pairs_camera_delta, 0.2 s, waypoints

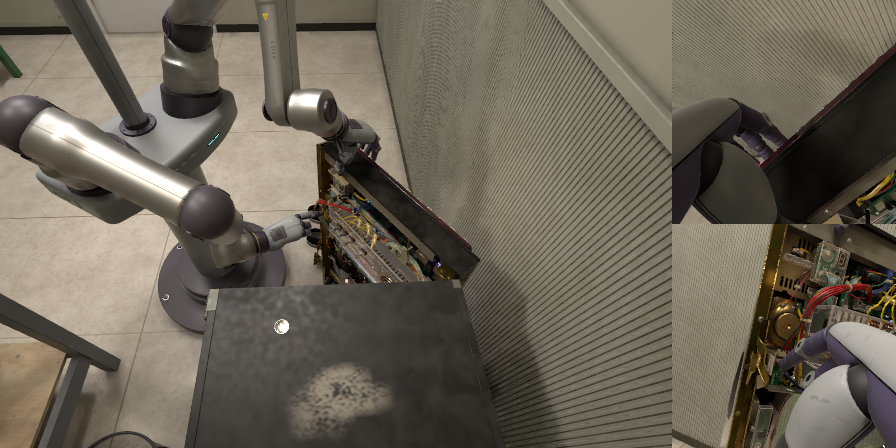R -90 2 1052, 43 -4 90, 82 -39 -41, 88, tips 27 -35 124, 28 110 138, 5 27 83, -11 24 77. L 46 -150 875, -8 47 88, -80 49 -34, 76, tips 17 -10 136, 27 -105 138, 5 -99 138, -16 -101 134. Camera 1420, 1 -58 -82

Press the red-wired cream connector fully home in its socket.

R: position x=-4 y=-3 z=-9 rotation rx=-0.2 ry=-0.5 rz=+0.3 grip=-1 thumb thumb_x=+0 thumb_y=+0 thumb_z=+0 index index_x=+0 index_y=+0 index_z=+1 middle middle_x=+0 middle_y=+0 middle_z=+0 ring ring_x=+0 ring_y=+0 ring_z=+0 | L: position x=-1 y=+0 z=+0 rotation rx=-0.5 ry=-0.9 rz=-0.3 grip=-15 thumb thumb_x=+1 thumb_y=-24 thumb_z=-2 index index_x=-2 index_y=+23 index_z=+1 middle middle_x=+0 middle_y=+12 middle_z=-1 ring ring_x=+0 ring_y=+7 ring_z=+0
